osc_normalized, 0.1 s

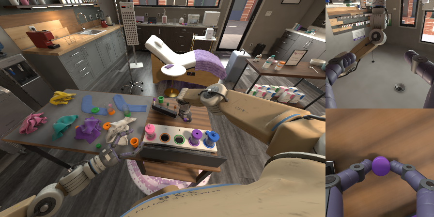R 504 -376 857, 16 -27 -95, -85 -53 0, 21, tips 0 -18 146, 0 20 146. L 350 4 1080, 36 -93 0, 93 36 0, 69, tips 0 43 146, 0 -42 147. Base. Head -22 46. Camera 79 -10 1513, 65 -27 -71, -38 -93 1

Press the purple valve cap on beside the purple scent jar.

[0.000, 0.000, 0.000, 0.000, 0.000, 0.000, 0.91, 0.000, 0.000, 0.000, 0.000, 0.000, 0.000, 0.000, 0.000, 0.000, 0.000, 0.000, 0.000, -0.10, 0.000, 0.000, 0.000, 0.000, 0.000, 0.000, 0.000, 0.000, 0.000, 0.000, 0.000]
